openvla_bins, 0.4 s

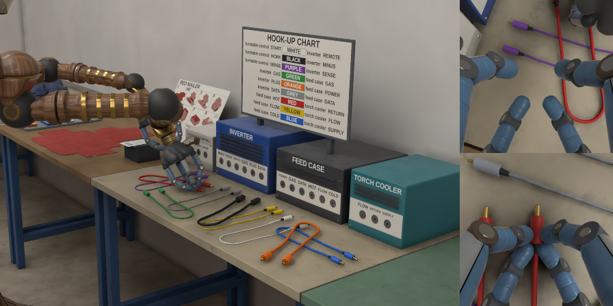R -138 124 2584, 45 89 0, -87 44 -23, 10, tips 0 -19 179, 20 0 179, 5 11 174, -12 -6 174. L -247 -36 2758, 48 87 -11, 6 -16 -99, 48, tips 0 42 179, 42 0 179, 0 -25 179, -25 0 179. Base. Camera 821, 1 -96 -26

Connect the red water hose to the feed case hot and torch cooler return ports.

121 102 117 128 131 129 0 128 128 128 128 128 128 128 128 128 128 128 128 128 122 117 126 127 126 62 128 128 128 128 128 128 128 128 128 128 128 128 128 128 128
